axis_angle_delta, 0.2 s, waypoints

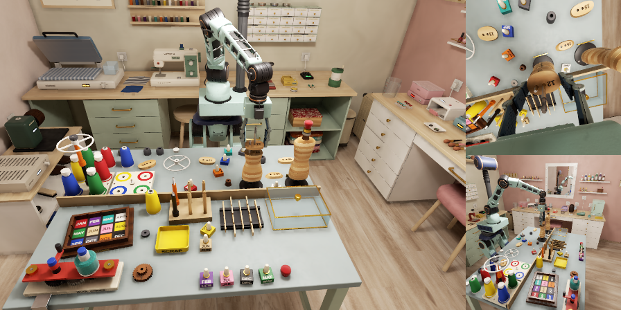R 564 118 1086, 0 0 -100, 0 100 0, 75. Base. Camera 1508 -73 1683, -82 9 -57, 9 100 3

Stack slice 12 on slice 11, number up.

position: 0.0 0.0 -2.2; rotation: 0.68 -0.71 0.16 0.1; gripper: 6.6
